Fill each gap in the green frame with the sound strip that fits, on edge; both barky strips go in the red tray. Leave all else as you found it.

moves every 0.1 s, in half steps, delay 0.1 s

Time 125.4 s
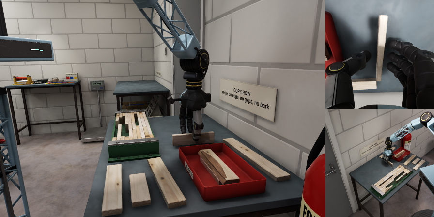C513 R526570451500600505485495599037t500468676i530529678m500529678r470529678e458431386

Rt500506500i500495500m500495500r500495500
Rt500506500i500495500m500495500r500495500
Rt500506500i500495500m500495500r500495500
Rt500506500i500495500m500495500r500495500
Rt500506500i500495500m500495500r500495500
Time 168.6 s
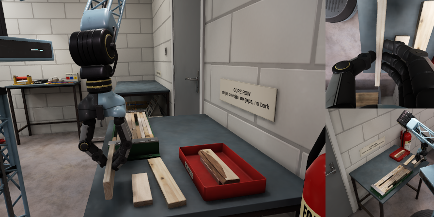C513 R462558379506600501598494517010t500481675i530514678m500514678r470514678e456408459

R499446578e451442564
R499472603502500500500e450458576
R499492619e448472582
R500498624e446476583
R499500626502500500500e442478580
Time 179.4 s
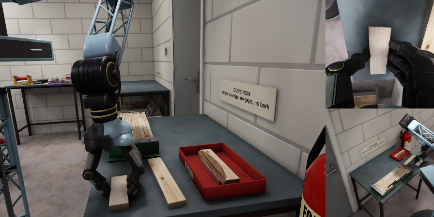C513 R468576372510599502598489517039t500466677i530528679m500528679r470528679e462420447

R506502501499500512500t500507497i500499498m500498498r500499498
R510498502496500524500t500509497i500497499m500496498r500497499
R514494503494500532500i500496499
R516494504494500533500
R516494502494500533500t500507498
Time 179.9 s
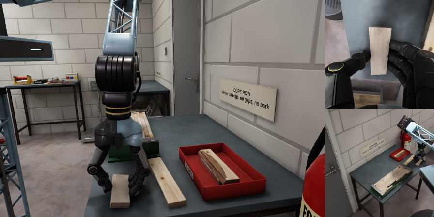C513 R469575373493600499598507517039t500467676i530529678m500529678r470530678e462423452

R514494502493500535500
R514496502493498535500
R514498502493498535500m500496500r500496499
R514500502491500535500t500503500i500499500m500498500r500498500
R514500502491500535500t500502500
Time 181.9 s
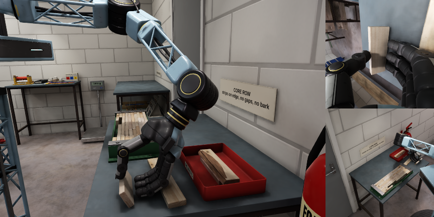C513 R477573374441580490579560514035t500467676i530525678m500526678r470526678e462458462

R516490502506500467500t500501500i500502500m500502500r500502500
R514490503507500465500
R512488503506500467500
R508484502506500468500t500503499e496422493
R500482500506500468500
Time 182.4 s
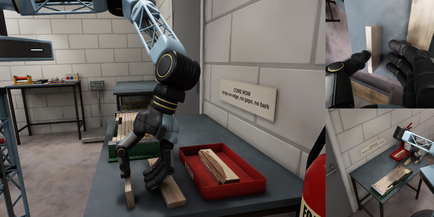C513 R481570375465594494592535516038t500466676i530527678m500528678r470528678e462441464

R483484496506500467500
R465492493507500463500i500502500m500502500r500501500
R463504493505500462500t500500501
R470516495505500462500r500501500
R482516498504500474500
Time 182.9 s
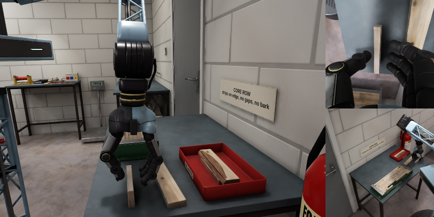C513 R476569374497600499598503517038t500468675i530529678m500529678r470529678e460419455

Rr500501500
R500500500
hold
Rt500501500m500499500
Rt500505500i500496500m500495500r500496500
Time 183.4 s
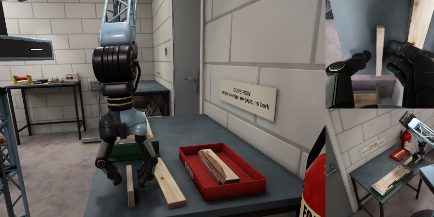C513 R475570373505600501598495517038t500468676i530529678m500530678r470530678e460414448

hold
Rt500505500i500496500m500495500r500496500
Rt500505500i500496500m500495500r500496500
Rt500505500i500496500m500495500r500496500
Rt500505500i500496500m500495500r500496500
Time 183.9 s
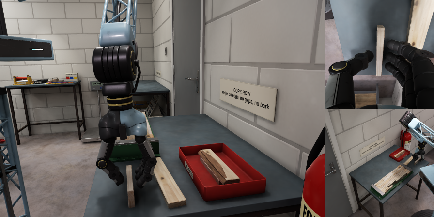C513 R475570373505600501598495517025t500474676i530524678m500523678r470525678e460414448

Rt500505500i500496500m500495500r500496500
Rt500505500i500496500m500495500r500496500
Rt500505500i500496500m500495500r500496500
Rt500505500i500496500m500495500r500496500
Rt500501500i500496500m500499500r500496500
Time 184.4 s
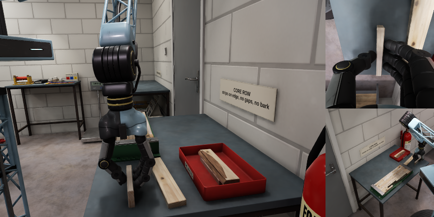C513 R475570373505600501598495517013t500481676i530518678m500517679r470519678e460414448

Ri500496500r500496500
Rt500499499i500495500r500501500
Rt500506498i500499500m500496499r500499500
Rt500511496i500498499m500494498r500497499
Rt500516494i500496498m500491497r500493498
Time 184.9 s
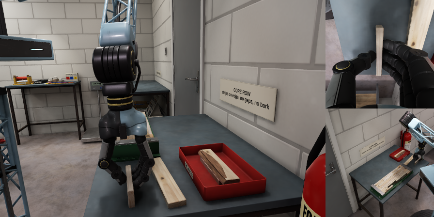C513 R475570373505600501598495517012t500481676i530515678m500516679r470518678e460414448

R500488500i500495497r500493497
R500472500i500494497r500493497
R499446504m500491497
R498424510
R493418529
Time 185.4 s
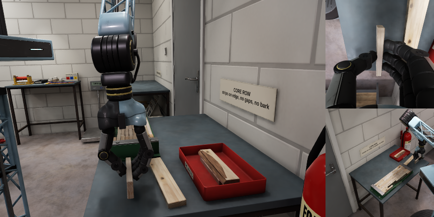C513 R475562374505600501598495517010t500483676i530516678m500516679r470517678e458409450

R485428552502500500500
R479452583
R473476607
R469494620502500500500
R469498624e452472576
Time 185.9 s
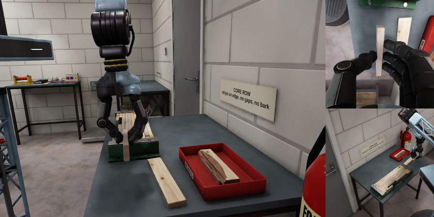C513 R470549394505600502598494517010t500483676i530516678m500516679r470517678e448393463

R467500624504500501500e450476576
R468500626
R469500624
R469500624504500501500
R467500624e441478563
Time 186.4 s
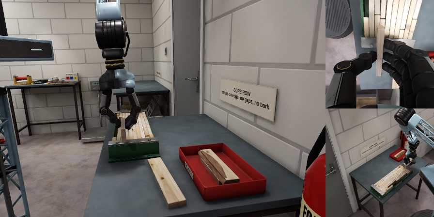C513 R462549427505600503598494517010t500483676i530516678m500516679r470517678e434385483

R467500624504498501500e439480563
R467500624e436480558
R469500622504500501500e437480552
R469500622e436482550
R467500624504500501500e435482545
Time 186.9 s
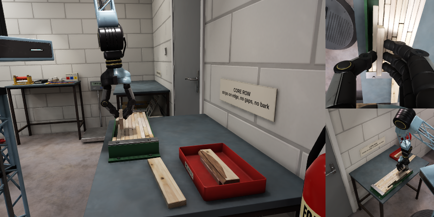C513 R454549460505600506598494517010t500483676i530516678m500516679r470517678e417380499

R466500626e436484541
R469500622504500501500e438486540
R472504610
R474510594
R481518565
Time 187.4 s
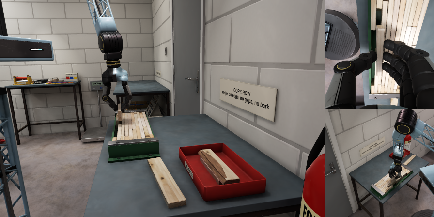C513 R446550491504600508598494517010t500483676i530516678m500516679r470517678e401376511

R490524539
R498520516504500501500
hold
hold
hold
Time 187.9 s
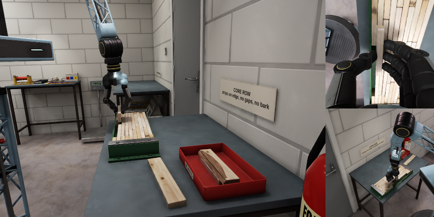C513 R444554499504600509598495517010t500483676i530516678m500516679r470517678e399379515

hold
R500502498499502498500
R500504498499504496500
R498506500
R500508500
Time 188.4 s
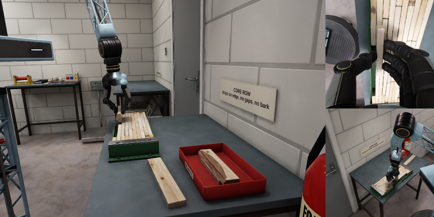C513 R444554499506599509599493515010t500483676i530516678m500516679r470517678e399380515

R500510498
R500512498t500512495m500490496
R501510496498500500500
R501508496
R500508498494500499500e490512514
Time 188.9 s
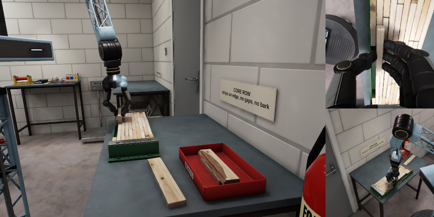C513 R444557498506600508599493515010t500483676i530516678m500516678r470516678e400382516

R500512502490500498500
R499520506490500498500
R499524506492500498500
R500522502
R498516501498500500500
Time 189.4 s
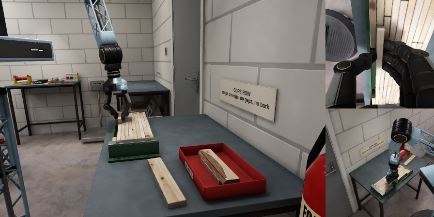C513 R444562499507600501598493516010t500483676i530516678m500516678r470516678e398387521

hold
R500502500
hold
hold
R500500500t500506498i500497499m500495498r500497499
R500500500500502500500t500501500i500499500m500499500r500499500
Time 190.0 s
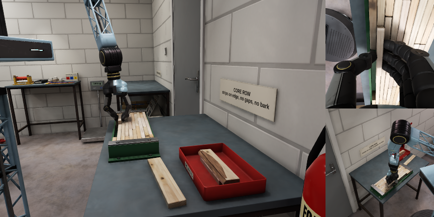C513 R444564499507600501598493516010t500483676i530516678m500516678r470516678e399389522

Rt500499500i500501500m500501500r500501500
R500496500500500500500
R500484500t500500499i500501500m500501500r500501500
R500470498t500499500i500502500m500501500r500501500
R500458498t500495500i500505500m500505500r500505500e481464485
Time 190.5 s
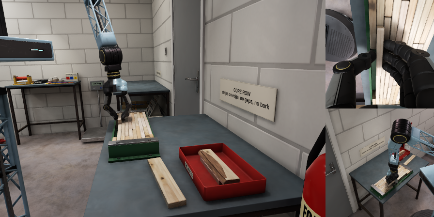C513 R444562499507600501599493515014t500481676i530517678m500517679r470518678e398387521

R499456498t500490500i500509500m500509500r500508500
R498472500t500489500i500511500m500511500r500511500
R500490500t500488499i500512500m500512499r500512500
Rt500489500i500512500m500511499r500512500
Ri500508500r500508500
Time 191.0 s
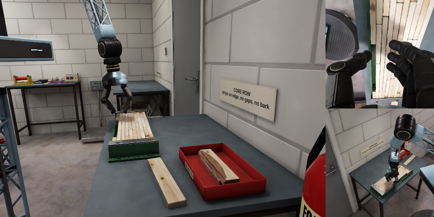C513 R444555499507600501599493515039t500468676i530530678m500530678r470531678e395380518

Ri500504500r500503500
R502500492
R518504461500498500500
R536506424
R549508395500498500500e570516466
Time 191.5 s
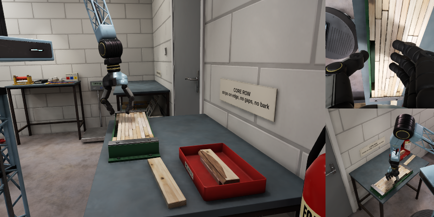C513 R446555494508600500598493516050t500463676i530536678m500536678r470536678e397381517

R554508384500496500500e575522463
R556506378500496500500e579526458
R558504377500496500500e578526452
R558502377500496500500e575524447
R558500377500496500500e574524443
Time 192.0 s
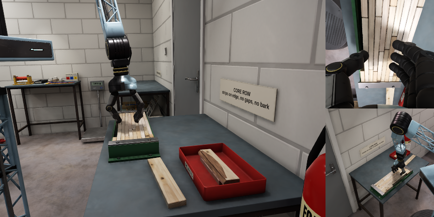C513 R460557463507600501598493519050t500462676i530536678m500536678r470536678e416386506

R558500377500496500500e572524438
R558498377500496500500e568526435
R556500376500496500500
R558498378500496500500
R556500376498496500500
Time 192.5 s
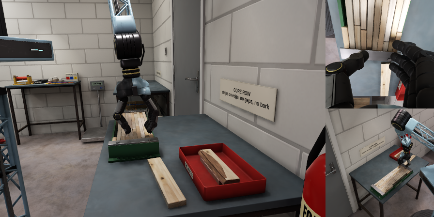C513 R475557430506600502597493523050t500462676i530536678m500536678r470536678e435393489

R558500378499496498500
R555502380500496498500
R554506386500496500500e551542430
R546522400
R539538421499498498500
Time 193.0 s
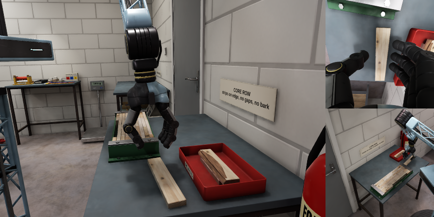C513 R490558398506600502596494527050t500462676i530536678m500536678r470536678e450402469

R528548439
R520546454
R510530476
hold
R500500502
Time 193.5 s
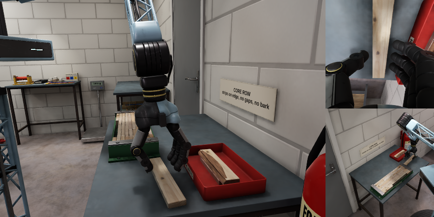C513 R495568386507600502596493528050t500462676i530536678m500536678r470536678e458414457

R500500502500500500500
R500500500
hold
hold
hold
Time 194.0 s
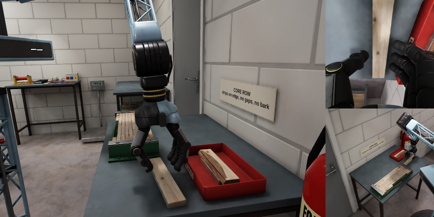C513 R495568386507600502596493528050t500462676i530536678m500536678r470536678e458414457

R500520500
R500538500
R500540500
R498528501
R484514496
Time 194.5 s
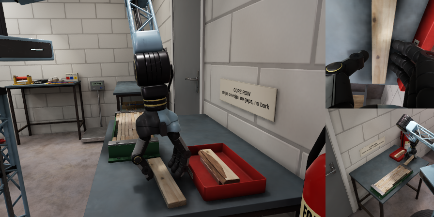C513 R495574386507600502596493528050t500462676i530536678m500536678r470536678e460418456

R473504491
R466500487
R464500489
R465500491
R465500491
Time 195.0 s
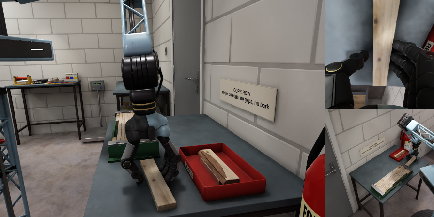C513 R488576384507600502596493528050t500462676i530536678m500536678r470536678e460418453

R466500489
R466500489
R466500489
R466500489
R466500489
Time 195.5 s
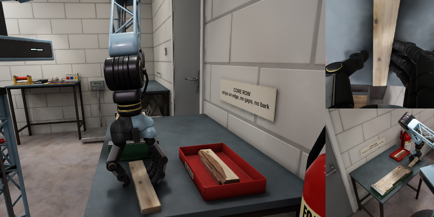C513 R478576381507600502596493528050t500462676i530536678m500536678r470536678e460415450

R469500490e501502496
R486502497501500496500
R506502501502500492500
R510504502
R504504501
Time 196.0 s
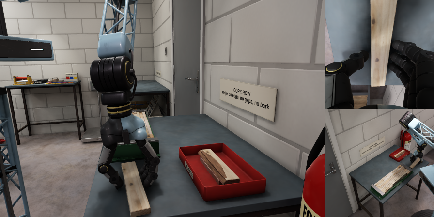C513 R475576380511599503596489528050t500462676i530536678m500536678r470536678e460415448

R500504500500500498500
Rt500499500
hold
hold
R498502500t500503500i500497500m500497500r500496500
Rt500507500i500493500m500494500r500493500
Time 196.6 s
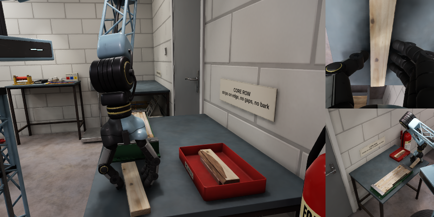C513 R475576380511599503595489528050t500463676i530536678m500536678r470536678e460415448

R499502498t500510500i500490500m500490500r500490500
R500502498500500500500t500511500i500489500m500489500r500489500
R500500500500500502500t500500501i500499500m500497500r500499500
R500502500499500504500t500503499i500499499m500501499r500499499
R504500501497500514500t500506498m500500499
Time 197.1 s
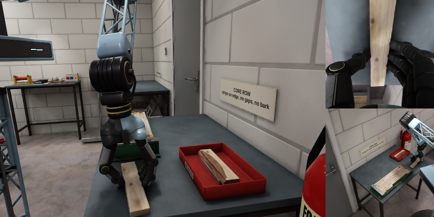C513 R475576380510599502596489528039t500467677i530530679m500529679r470529679e460415448

R510496502494500525500t500506498i500498499r500498499
R513492505490500532500t500505498r500497499
R515492506489500534500
R516494504489500536500
R514496503489500536500t500505499i500496500m500497500r500496500
